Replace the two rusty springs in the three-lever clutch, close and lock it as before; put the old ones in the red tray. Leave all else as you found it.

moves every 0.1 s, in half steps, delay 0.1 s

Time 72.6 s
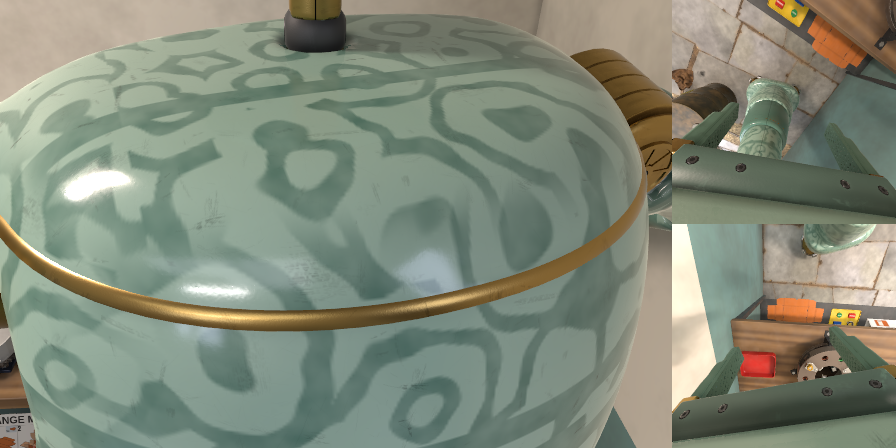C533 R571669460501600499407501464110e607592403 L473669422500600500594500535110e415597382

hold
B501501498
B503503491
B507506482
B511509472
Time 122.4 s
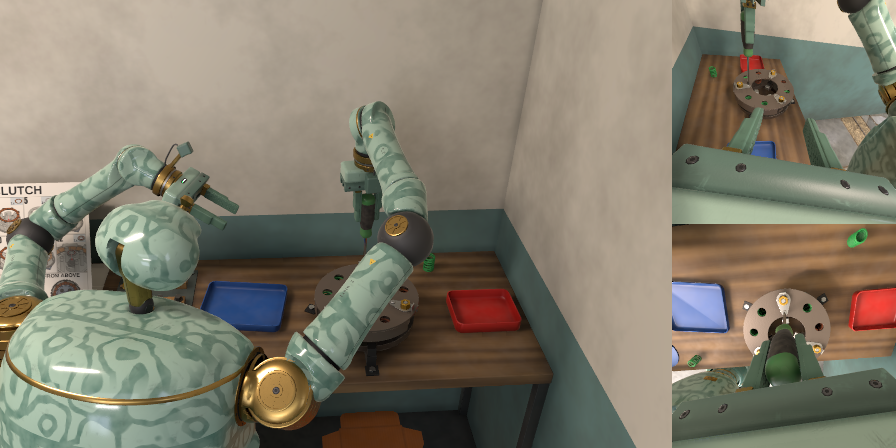C533 R519684535499600500595501530029e530648465 L449677524587542475473500404052e341693528

R501502497499386498500
R502502499499386498500
R502502499499386498500
R504502499499384498500
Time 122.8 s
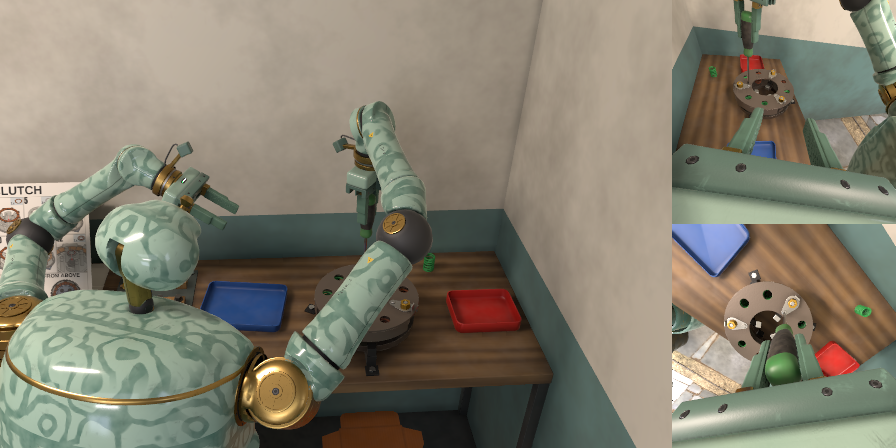C533 R519684535498600500544501590029e529647465 L449677524587542475473500404052e341693528

R504502499500384500500
R502500499499396498500
R502496499499444498500
R500490500499500498500
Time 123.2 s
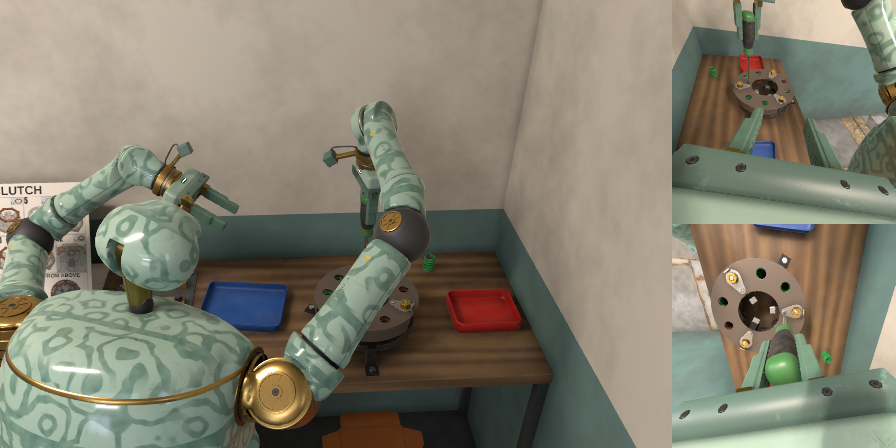C533 R520684535498600499461500592029e528646465 L449677524587542475473500404052e341693528

R500490500500554500500
R497494499500590500500
R497498499500606500500
R499500498500608500500
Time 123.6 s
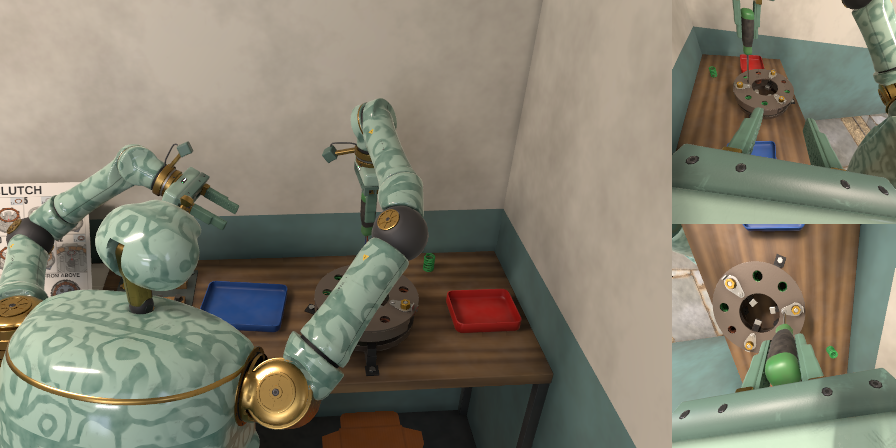C533 R520683535498600499495501600029e528646465 L449677524587542475473500404052e341693528

R499498498500608500500
R499498498501608502500
R497498499501608502500
R499500498500608500500
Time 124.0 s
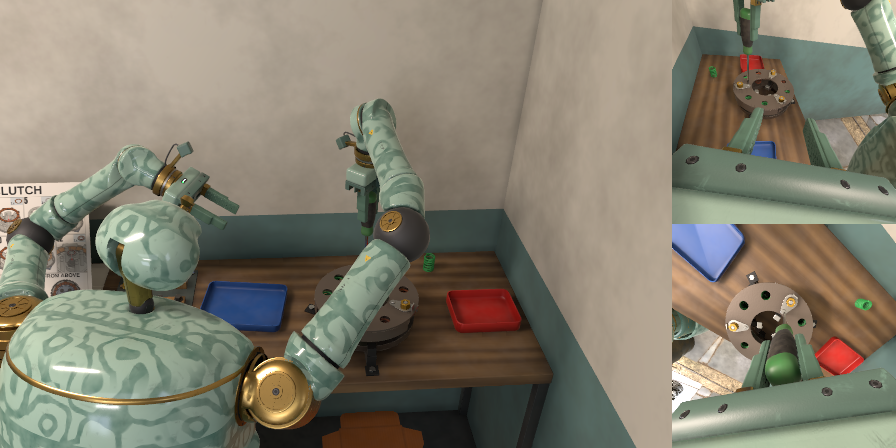C533 R520683535498600500567501575029e529646465 L449677524587542475473500404052e341693528

R499498498500608500500e506510504
R499498498500608500500
R499500498500610500500
R499498498500610500500
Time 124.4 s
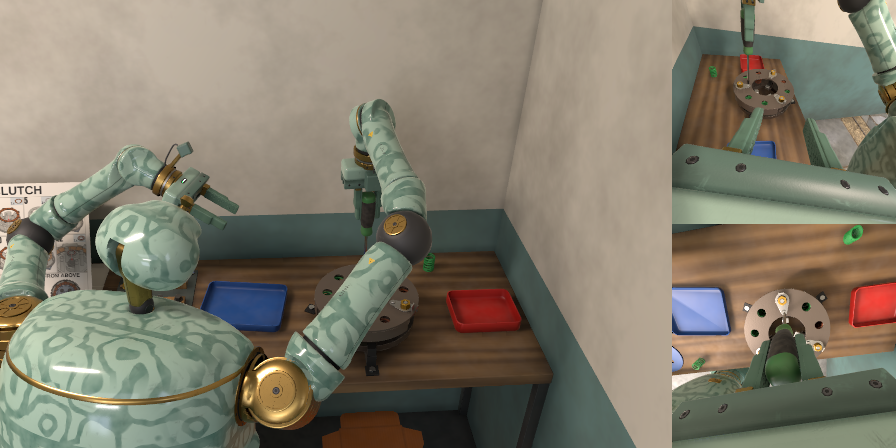C533 R520683535499600500600501506029e530648466 L449677524587542475473500404052e341694528

R499498498501608502500
R497498499501608502500
R499500498498608501500
R499500498498602501500
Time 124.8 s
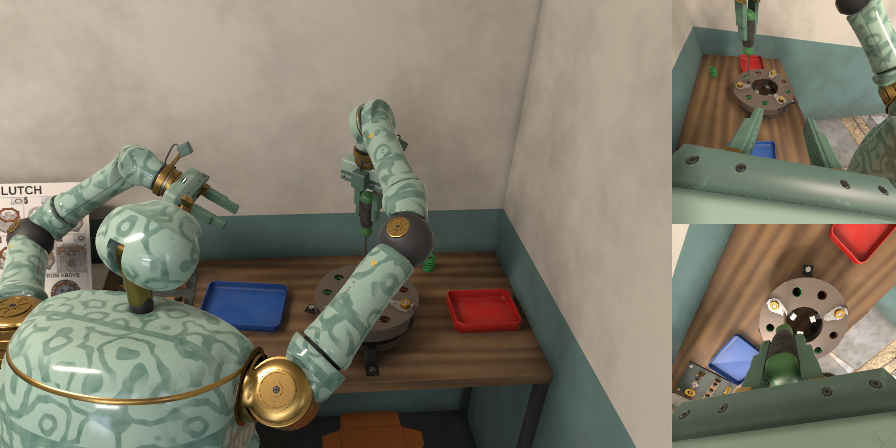C533 R520683535499600501575501433029e530650466 L449677524587542475473500404052e341693528

R498500501500564500500
R498502501500524500500
R497502503500504500500
R496500506
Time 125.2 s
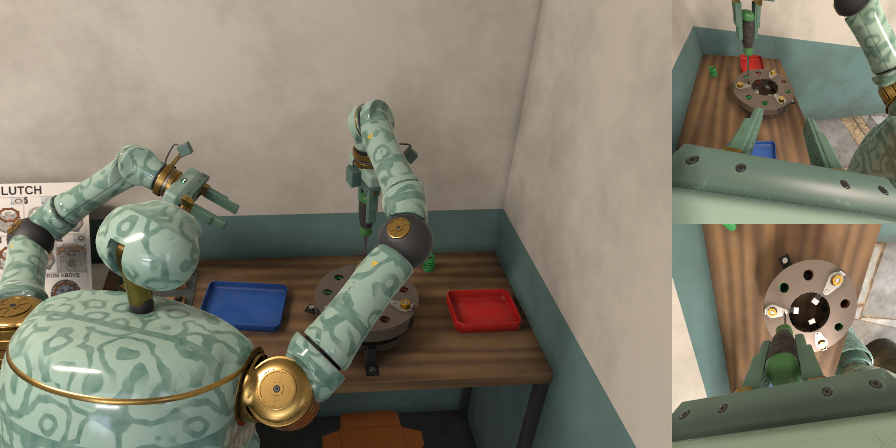C533 R519684535500600500535500406029e530651467 L449677524587542475473500404052e341693528

R494500508
R496500506
R500502500
R502504493
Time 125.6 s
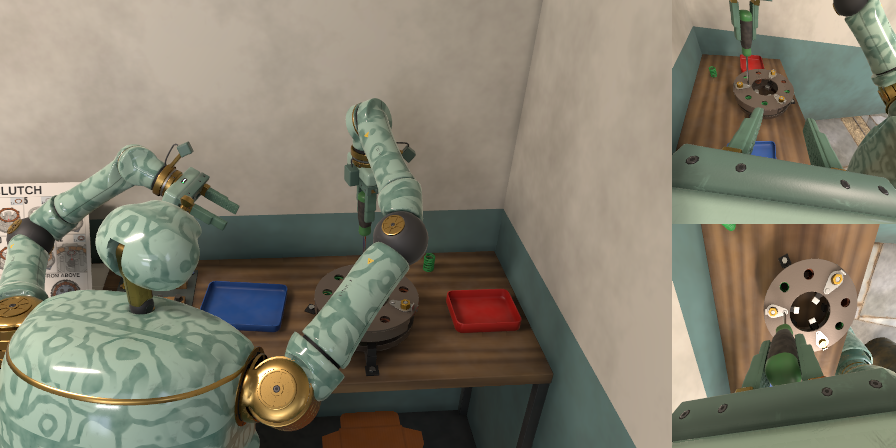C533 R519684536501600498535498406029e528650469 L449677524587542475473500404052e341693528

hold
R501502497
hold
hold
